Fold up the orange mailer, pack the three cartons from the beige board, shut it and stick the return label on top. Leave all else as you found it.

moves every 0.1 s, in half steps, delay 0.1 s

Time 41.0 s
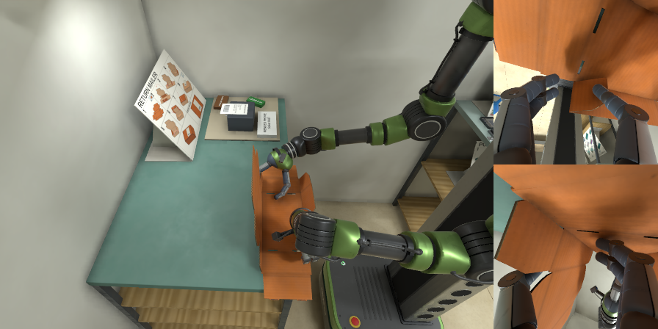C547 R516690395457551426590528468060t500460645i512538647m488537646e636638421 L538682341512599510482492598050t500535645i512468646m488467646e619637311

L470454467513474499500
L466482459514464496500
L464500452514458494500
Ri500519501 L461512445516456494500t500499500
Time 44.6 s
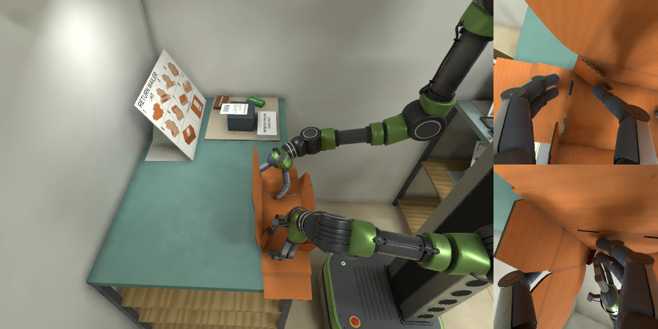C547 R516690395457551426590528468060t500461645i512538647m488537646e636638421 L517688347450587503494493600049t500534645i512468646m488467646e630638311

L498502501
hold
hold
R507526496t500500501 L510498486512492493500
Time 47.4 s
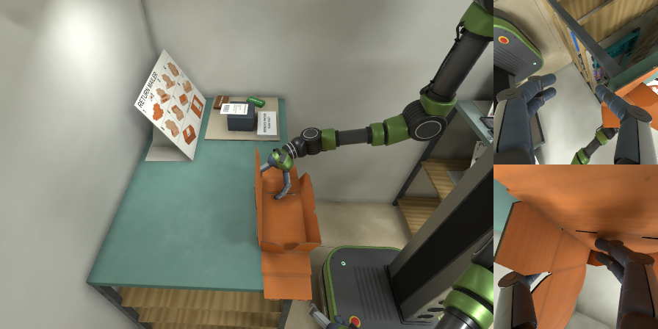C547 R516690395457551425590528467059t500461645i512536646m488537646e636638421 L548706302486573567421451537059t500539646i512463646m488463646e630638309

Ri500531499 L487518523
Rt500499500 L493506510
Ri500531499
Rt500500501
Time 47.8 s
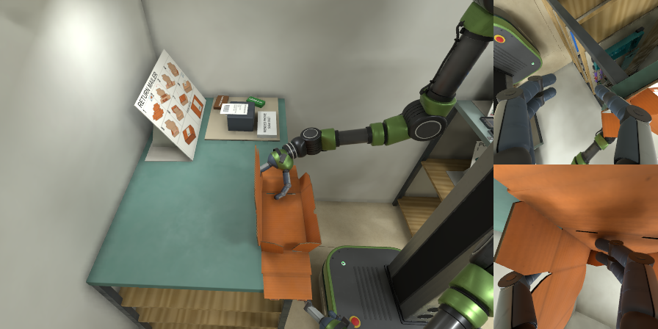C547 R516690395457551425590528467059t500460645i512536646m488537646e636638421 L546709306486573567421451537058t500538646i512463646m488463646e629638308

Rt500500501i500532499
L496484505
L497456512501498498500
Rt500501500 L495426517501500496500t500502499
L495402524502504494500
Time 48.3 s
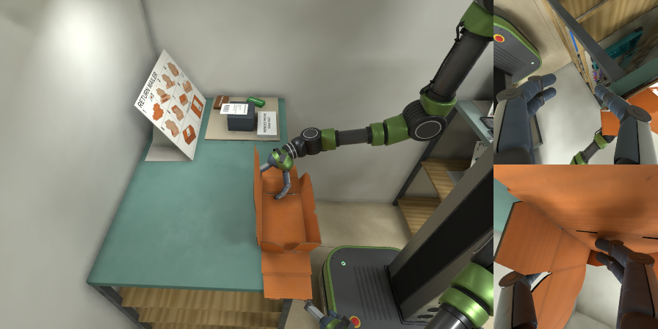C547 R516690395457551425590528467060t500460646i512536646m488537646e636638421 L546705306486573567421451536057t500537646i512463646m488463646e632638310

L492392535503508488500t500503500
L488392549504512485500
Ri500533499 L488400565505510481500
L487414582502506480500t500502500
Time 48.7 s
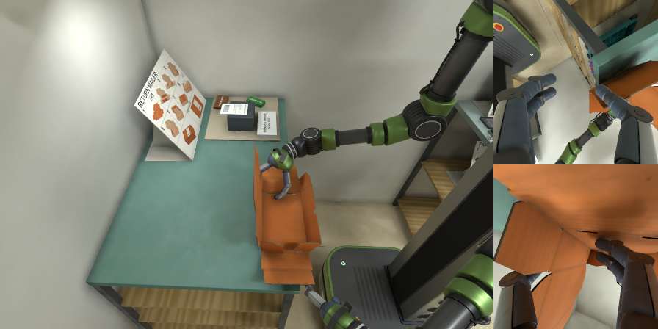C547 R516690395457551425590528467060t500460646i512537646m488537646e636638421 L546688312493573568419455539059t500539645i512463646m488463646e635638312

Rt500502499 L490432593499496481500
L495452598497484487500t500501500
Ri500533498 L501474592499474498500
L505492576503468511500
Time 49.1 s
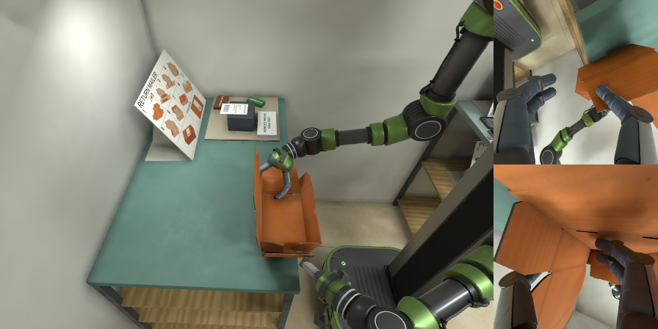C547 R516690395457551425590528467059t500461645i512537646m488537646e636638421 L545677326498573568414464536059t500539645i512463646m488463646e642637314

L512506562506464523500
L514512554508460529500
L509514548509458527500
Rt500500501 L500512544509456521500t500499500
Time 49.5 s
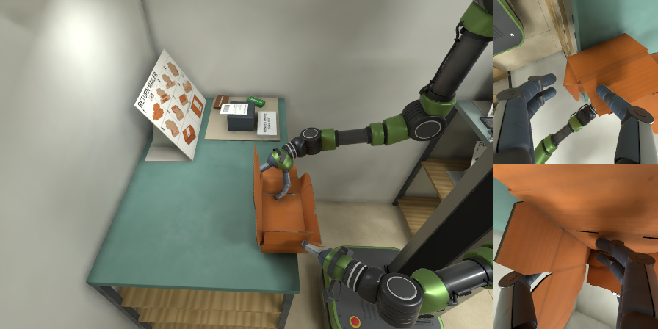C547 R516690395457551425590528467059t500462645i512537646m488537646e636638421 L546677336476570567414453518060t500540645i512463646m488463646e659633317

L486510535511460513500t500499501
Rt500499500 L472510525510470509500
L458508517511480505500
L449508513513490504500
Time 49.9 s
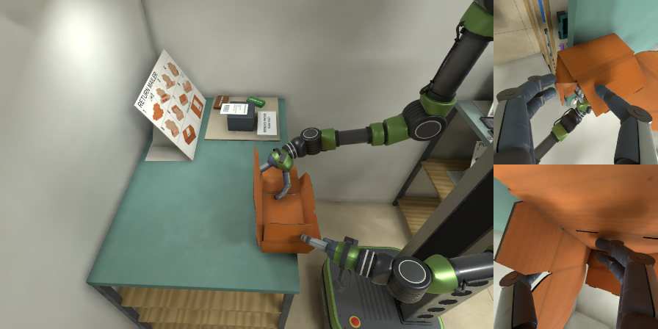C547 R516690395457551425590528467060t500461646i512537646m488537646e636638421 L544678342457563564416445498059t500539646i512463646m488463646e665631313

L449508511512494503500
Rt500501500 Lm500498501
L477504506
Li500502501
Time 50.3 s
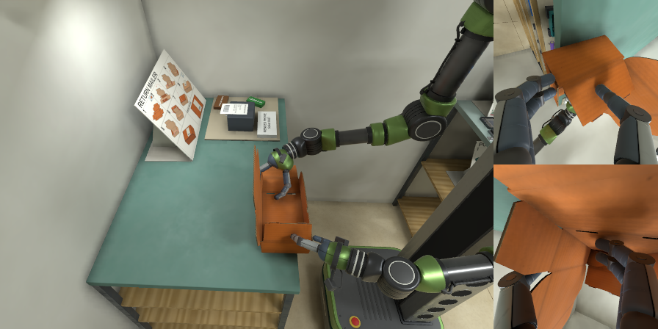C547 R516690395457551425590528467060t500460645i512537646m488537646e636638421 L539679342454559566417445491061t500539646i512460646m488462646e661633312

Lt500500499
Li500504501
Rt500501501 Li500505501
R511530497 L488502505i500506501
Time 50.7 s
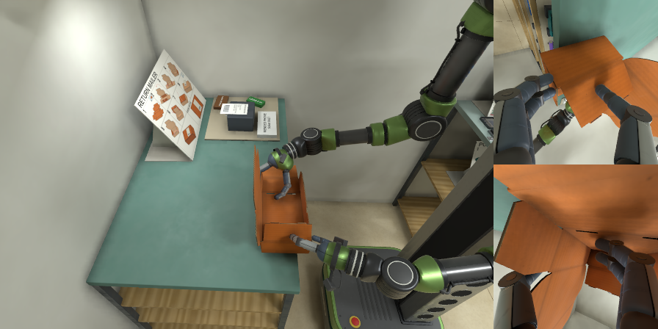C547 R516690395457551425590528467060t500460645i512537646m488537646e636638421 L538679342453559566417445491061t500539645i512459646m488462647e661633312

R515530498 Lt500497500i500503501m500502500
L486502504499502502500t500494499i500505500m500505499
R513530497 Lt500494500
Ri500535498 Lm500504500
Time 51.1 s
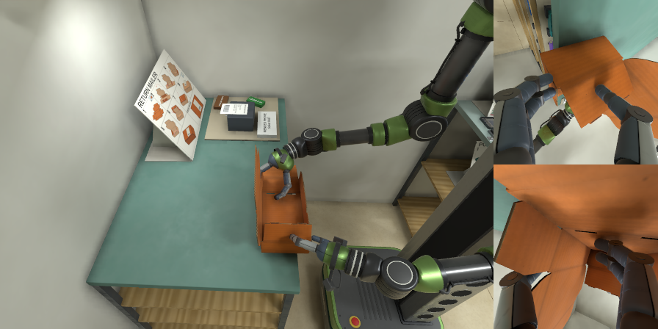C547 R516690395456550426590529467059t500460646i512535646m488537646e636638421 L538679342454559566417445491060t500537645i512458646m488463646e661633312

Rt500502499
Lt500497500i500506500
Ri500536498 Lt500499500i500505501m500502500
Li500504501
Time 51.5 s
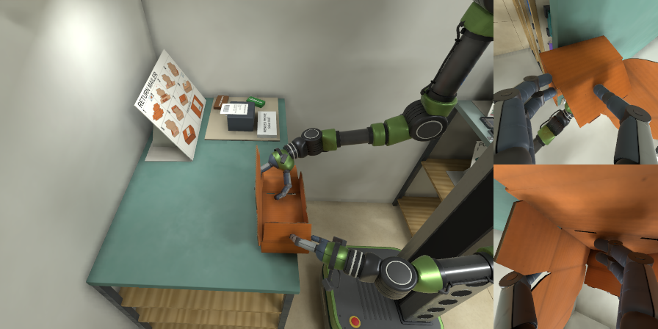C547 R516690395456550426590529467059t500461645i512535646m488537646e636638421 L538679342454559566417445491059t500536645i512458646m488463647e661633312

Rt500502500 Lt500501500m500501500
R513530497i500537497 Li500503500
R515530498 L489502503
R517530499i500538497 Lt500501500
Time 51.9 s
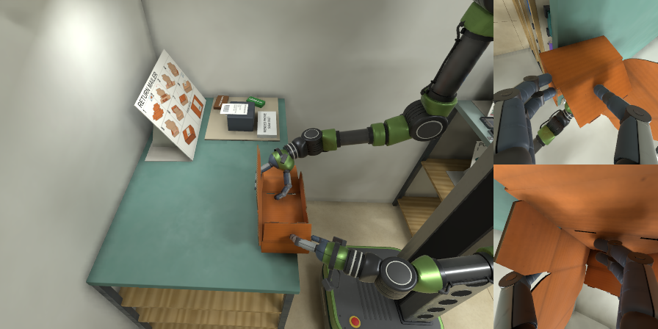C547 R517690395456550426590529467058t500461645i512534646m488537646e637638421 L538679342454559566417445491059t500536645i512457646m488462647e661633312

L489502503m500501500
Ri500539497 L489502503t500499500i500504501
Rt500501500i500540497 Li500505501m500502500
Lt500498500i500506501m500503500
Ri500541496 Lt500498500
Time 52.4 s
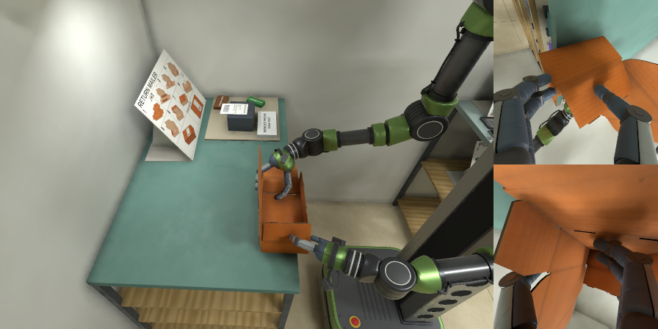C547 R517690395456550426589530467058t500461645i512534646m488537646e637638421 L537679342454559566417445492060t500536645i512457646m488462647e660633312

hold
Ri500542496
L490502506499504502500
L487504509500516500500
Ri500543495 L484506512501528496500
L484508514499538487500
Ri500544495 L483508516499538481500t500499500i500506500
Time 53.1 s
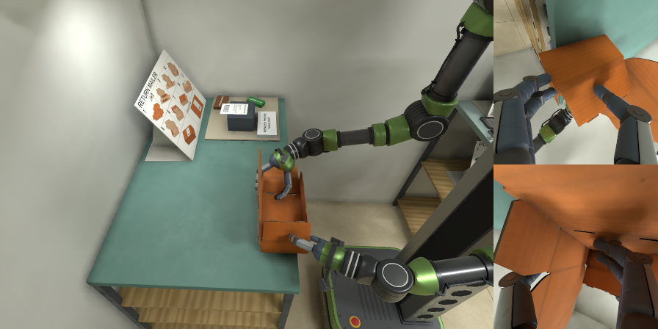C547 R517690395456550426589530467058t500461645i512534646m488537646e637638421 L537679343461559570416446498059t500536645i512456646m488463646e655635313

L482510518497536472500
L482512518495530465500t500501500i500505500m500501500
Ri500545494 L483514516492524460500
L485516515492518460500t500502501i500505501m500499500
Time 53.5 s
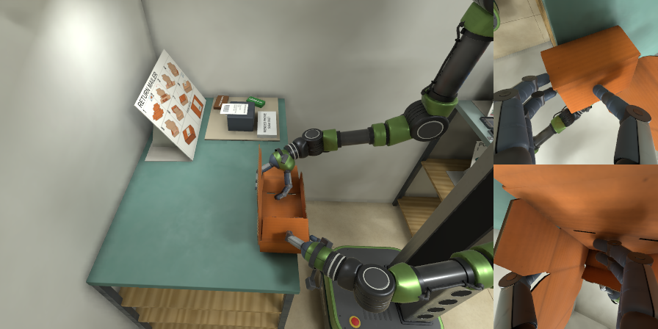C547 R517690395456550426589530467058t500461645i512533645m488537646e637638421 L535680345483564575410459515059t500535645i512455646m488463647e643637312

Ri500546494 L489512509494512469500t500502501
Lt500500501i500506501m500501500
L495506503496502491500t500497500i500508500m500504500
Ri500546494 Lt500495499i500510499m500506499
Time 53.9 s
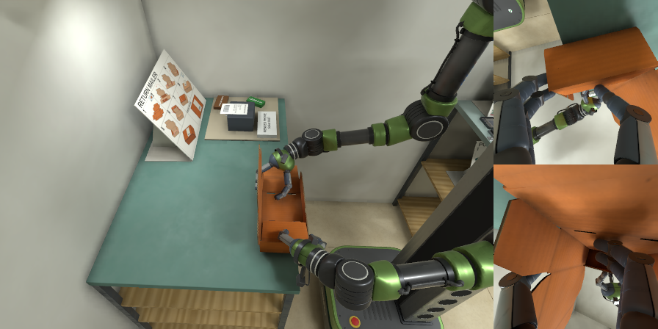C547 R517690395456550426589530467058t500461645i512534645m488537646e637638421 L534681346498568574406474522061t500537645i512455647m488462647e637637311

Lt500494499
Lt500495499
Lt500498500i500508500m500503500
Rt500501501 Lt500499500i500506500m500502500
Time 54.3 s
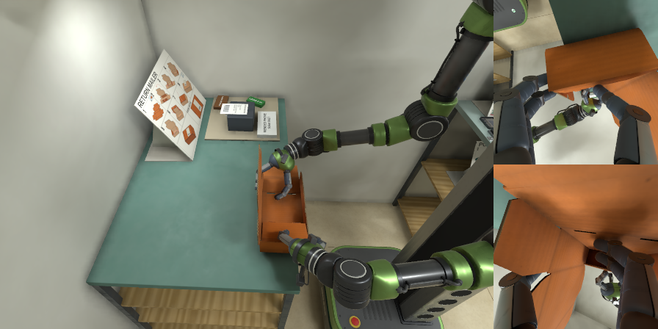C547 R517690395456550426589530467058t500461645i512534645m488537646e637638421 L535682347499568573406475522058t500535645i512456646m488463646e637637311

L505502497492504500500t500500501m500501500
Ri500547493 L520500495481512503500t500503500i500505500m500499500
L529500494469520506500t500505500i500504500m500498500
L527500493464528511500t500504500i500502500m500497500
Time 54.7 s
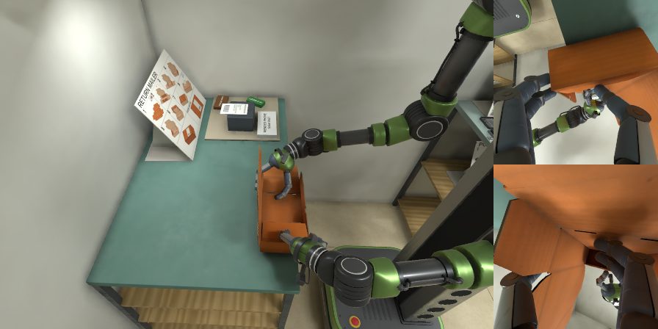C547 R517690395456550426589530467058t500461646i512535645m488537646e637638421 L537682346501574567407475529061t500539645i512459646m488463646e638637311

Rt500500499 L519500493463532512500t500503500
L510500493465534515500
L506498493464534517500t500499500
L506498493466534517500
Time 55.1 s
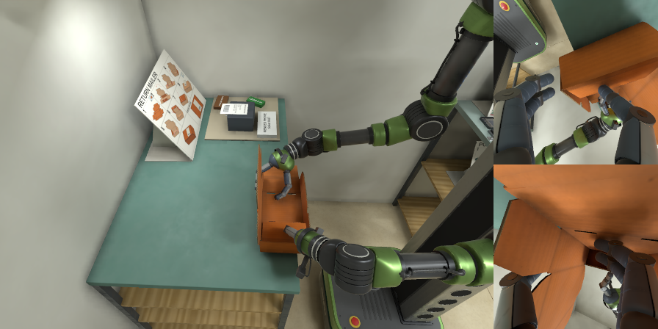C547 R517690395456550426590530467058t500461645i512535645m488537646e637638421 L539682344505586551417475549066t500544645i512460646m488461646e637637311

Ri500546494 L505498495467534520500t500495500i500505500m500504500
L504500495471534523500
Rt500499500 L503502497476536526500t500495500
L502502499479534529500t500495500
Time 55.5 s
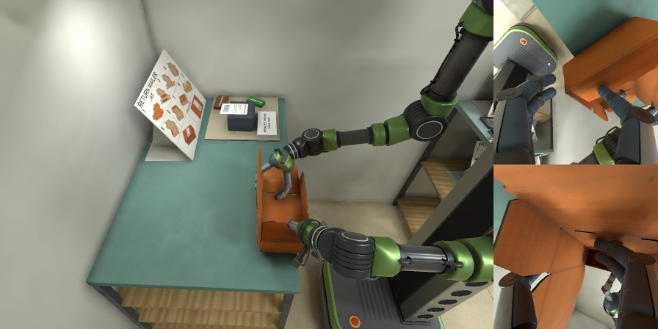C547 R517690395456550426590530467058t500461645i512535645m488537646e637638421 L540682343501594535431475568061t500542645i512464646m488464646e637637310

L502502501481534530500t500498500
L500502500481534532500t500492499i500506499m500506499
L500502500483536532500t500486498i500511499m500511499
L500504500483536532500t500484497i500512498m500512498
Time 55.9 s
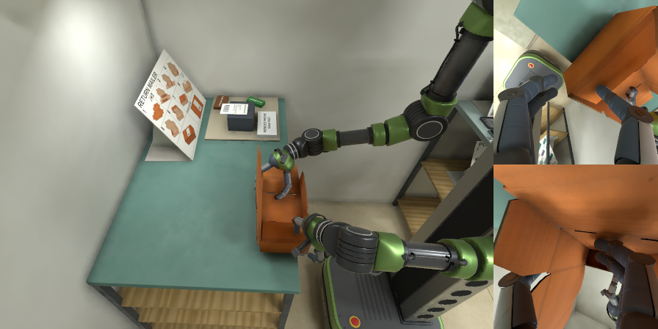C547 R517690395456550426590530467059t500460645i512535645m488537646e637638421 L539682343490596526450473582051t500537645i512469646m488469646e640637310

L502504501483534532500t500500501i500496501m500496501
Rt500501500 L500504500483532532500t500505502
L495504505483528531500t500501502i500496501m500496501
Ri500545494 L485504510489522526500
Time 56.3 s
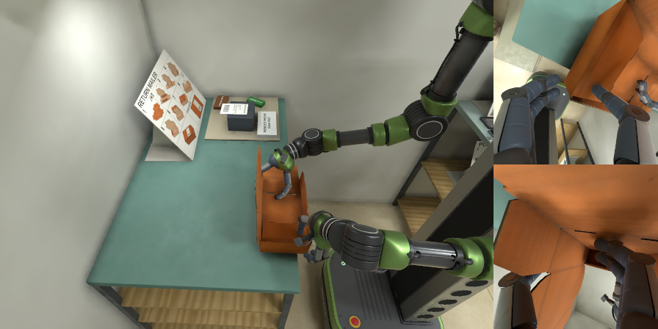C547 R517690395456550426590530467059t500460645i512535645m488537646e637638421 L539682342477595520471473592051t500535645i512467647m488467646e643637310

L477506516490514522500i500503500m500503500
L472508519493510519500t500497500
L474512520487506517500
L481518515479506517500
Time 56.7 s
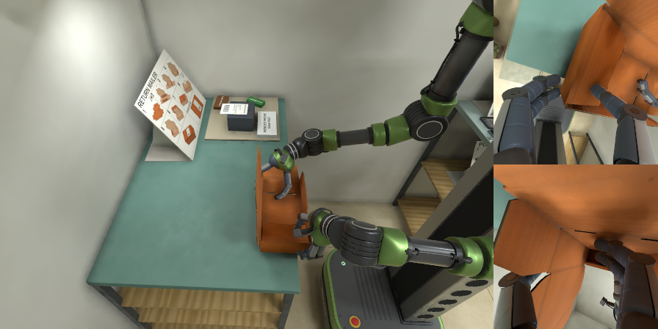C547 R517690395456550426590530467059t500460645i512535645m488537646e637638421 L535683345467593517481476595044t500531646i512470646m488470646e642637309

L488522513468506516500t500495500i500505500m500505500
L493526510464506517500t500499500
L494528507465506515500t500501500
Rt500501500 L495526503470506512500t500499500i500500501m500500501
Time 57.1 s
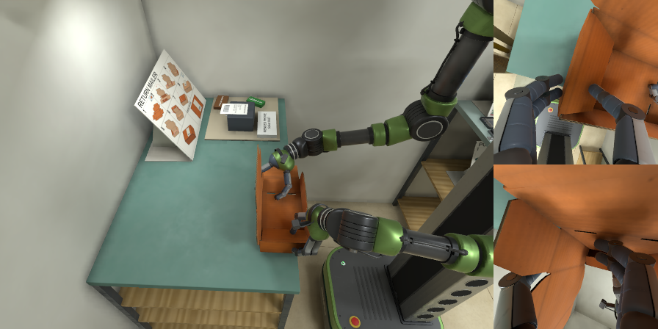C547 R517690395456550426590530467059t500460645i512535645m488537646e637638421 L533686346459591502486491599038t500529645i512474646m488473646e642637308

L496526499476508510500t500493498i500503499m500503499
L497524495481508507500t500493499
Ri500545495 L498520493486508506500t500494499m500504499
L496516491493506504500t500496500i500502500
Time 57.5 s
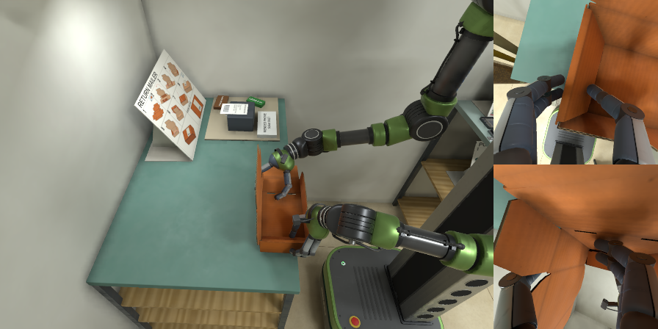C547 R517690395456550426590530467059t500461645i512535645m488537646e637638421 L533689346454589494491502600031t500524644i512476646m488476646e642637307

Rt500501500 L496512491495506503500t500497500i500502500m500502500
Lt500497500i500502500m500502500
Lt500497500i500503500m500502500
Ri500544495 L499502498500500500500m500502500
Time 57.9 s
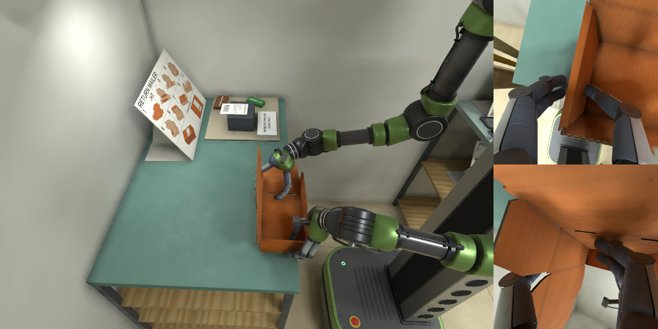C547 R517690395456550426590530467058t500461645i512535645m488537646e637638421 L532691345453588494494504600026t500522644i512478646m488478646e642637307

Lt500497500i500502500m500502500
Li500502500m500502500
R500500500500500500500 L500500500t500497500m500502500
hold
Lt500496499i500502500m500502500
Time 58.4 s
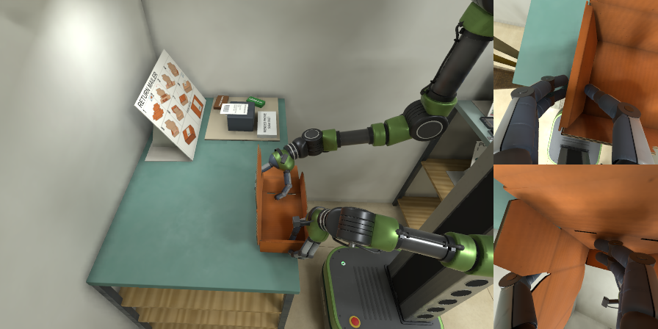C547 R516690395456550426590529466061t500461645i512540645m488537646e637638421 L532690345453588494494504600023t500520644i512481646m488480646e643637307

Ri500533494 Lt500496499i500503499m500504499
Rt500499500i500526495 Lt500495499m500505499
Ri500521497 Lt500495499i500504499m500506498
R514518496504498501500i500518498 L499502498t500494498i500504499m500507498
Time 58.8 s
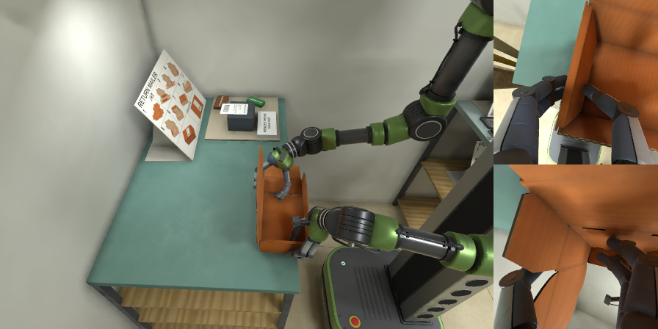C547 R516689396456549425590529466067t500461645i512553645m488537646e637638421 L532690345453588494494504600020t500518644i512482645m488480646e643637307

R518528495506498502500i500515499 L497504495501502502500t500493498i500505499m500508498
R523540494508496502500i500512500 L495506495501504502500t500492498i500505499
R525548493512496503500i500511500 L496508493i500505499m500509498
R523550494i500512501 L494508492502504501500t500490497i500506499
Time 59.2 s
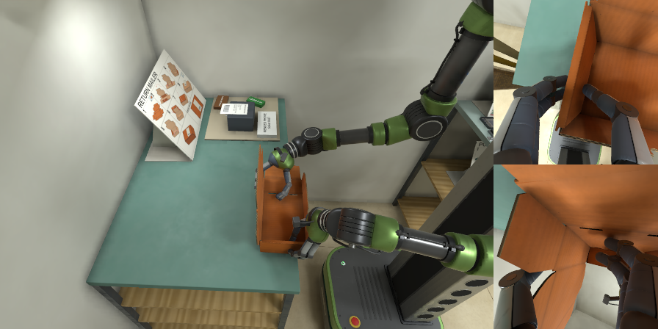C547 R517689395457549425590528467064t500461645i512546646m488537646e637637421 L532691344452587495495503600019t500518644i512484645m488482646e643637307

R516548496i500514501 L491510489502506501500t500489496i500506498m500508497
Rt500503500i500508501m500499500 L491510489506506500500t500487495m500508497
R506546500t500507500i500500501m500496500 L491508489515504500500t500486494
R491506502500500500500t500512499i500496501m500493500 L492504500500500500500t500484494
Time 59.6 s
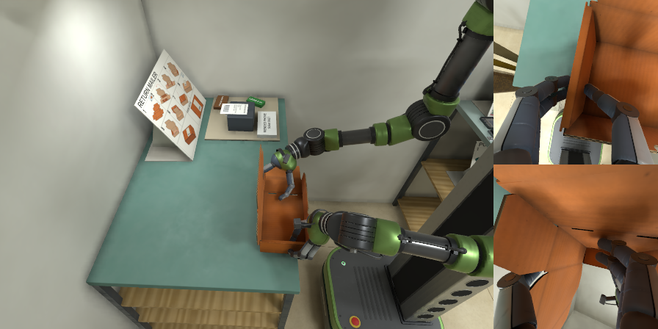C547 R519690394457551425590529468063t500458645i512539645m488537646e638637421 L532691344451587499498500600018t500520645i512486645m488484645e643637308

R491504502t500514498i500495501m500492499 L493504502494498498500t500482493
Lt500481493i500504499m500506498
Rt500512498i500492500m500493499 Lt500482493i500506498m500509497
Rt500510499i500491500m500494500 Li500509497m500512496
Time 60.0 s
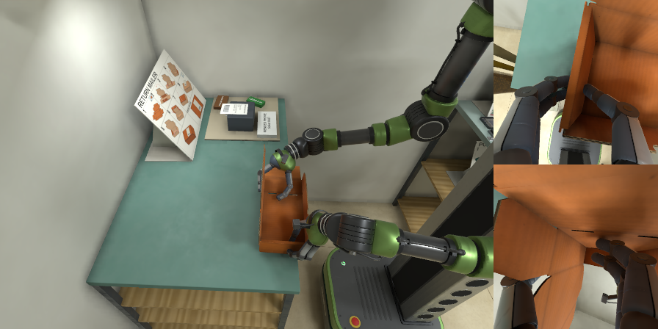C547 R518690394459550424591526467048t500468644i512537645m488530646e637638421 L531691344451587498498501600017t500517644i512484645m488482645e643637308

Rt500507499 Li500511496m500514495
Rt500505500 Lt500483493m500515495
hold
Rt500495502i500501501m500506501 Lt500482492i500512495m500516494
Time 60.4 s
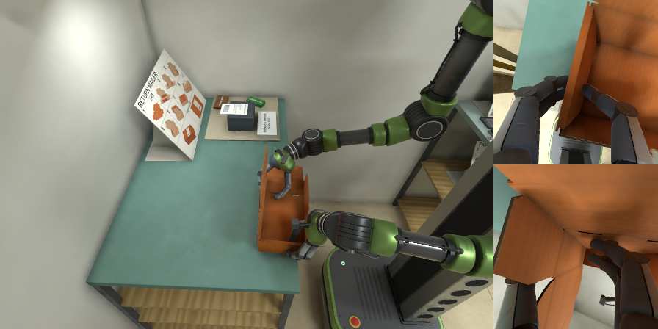C547 R518691394458550425590528468036t500474644i512529645m488524646e638638421 L531691344451587498498502600016t500517644i512485645m488482645e642637308

Rt500484502i500510501m500514501
Rt500482501 Lt500482492i500514495m500518494
Rt500490500i500510501
Rt500498500i500509501 L502502501t500482492i500514495m500518493
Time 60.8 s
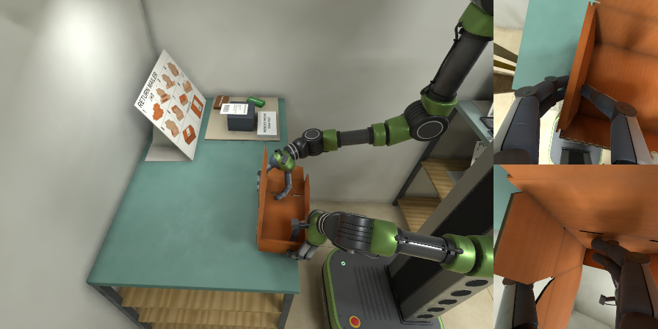C547 R518690394457550425590529468058t500460646i512533646m488536647e638638421 L531691344451587497498502600011t500514643i512487644m488484645e642637308

Rt500502500i500509501 Lt500481491i500514495m500518493
Ri500509501 Lt500481491m500518493
Ri500510501 Li500513495m500518493
Ri500506501m500499500
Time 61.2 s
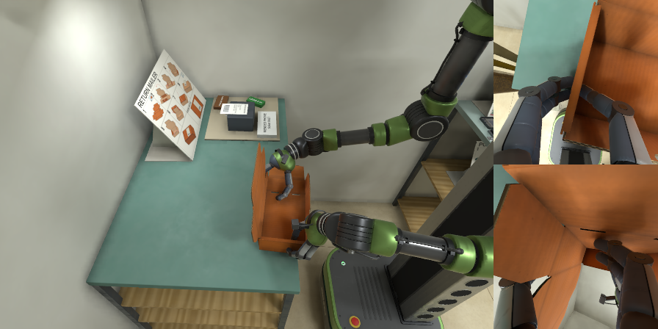C547 R518690394457550425590529468059t500460646i512535646m488538647e638638421 L531691344452587497498502600004t500510642i512490644m488487644e642637308

R501506498t500503500i500500501m500498500
R496508499t500510498i500493499m500492499 L500502500
R490510497t500518496i500487498m500486498
R482510497t500521495i500485498m500483497 L501502498
R480508496t500496501i500505502m500503501 L501504496500502500500
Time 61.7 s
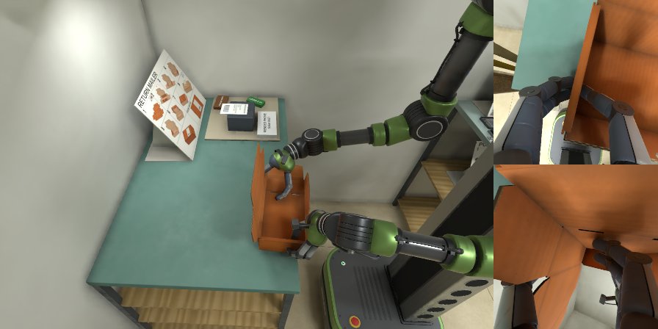C547 R517691394458550425590528468039t500472644i512528645m488529645e636638421 L531691344451587497498502600004t500510642i512491644m488488644e642637308

R480506496t500489503i500511503
R488506497t500485503i500516503 L501504496498502501500
R493510496t500494501i500516503 L501506496
Ri500515503 L500506494504500499500
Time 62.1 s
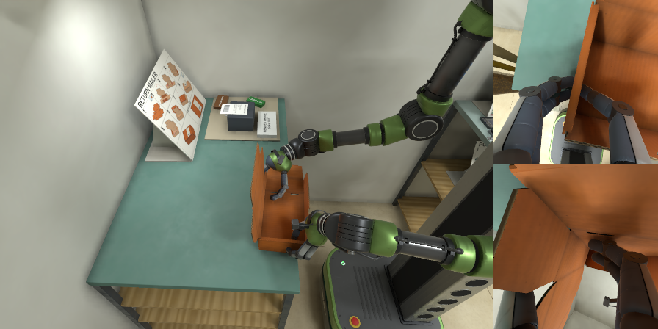C547 R514691394458550425590528468048t500466646i512527645m488533647e634637421 L531691344451587498499502600004t500510642i512491644m488488644e642637308

Ri500516503 L500504494515500498500
Ri500517503 L500504494523500498500
Ri500518503 L500504492528500497500
R501512496502500501500i500519503 L500504492530500498500
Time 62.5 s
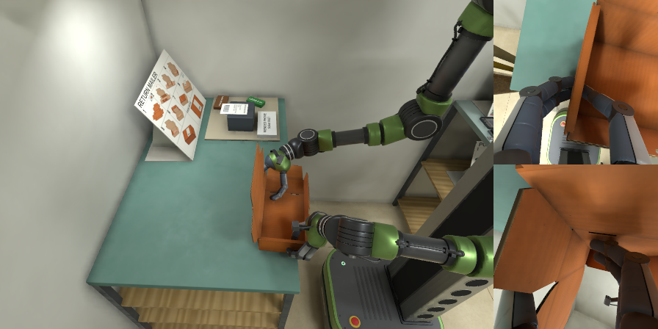C547 R514691394458550424590528468051t500464646i512529645m488534647e633637421 L531691343451587504499495600004t500511642i512492644m488489644e643637308

Ri500520503 L500504492530500498500t500481490i500510496m500516493
R502512494i500521503 L500504494530500498500
Ri500522503 L500504494530500498500
Ri500523503 L500502494525498499500
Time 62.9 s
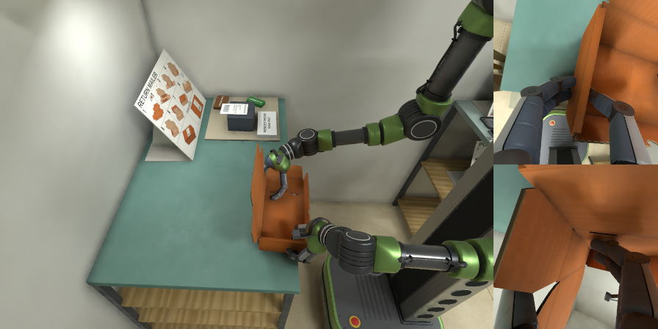C547 R514691394458550424591528468051t500464646i512530645m488534647e633637421 L531691343452586516499481598004t500512643i512493643m488489644e643637309

Ri500524503 L499502496517498499500
Ri500525503 Lt500479488i500507497
Ri500526503
Ri500526502
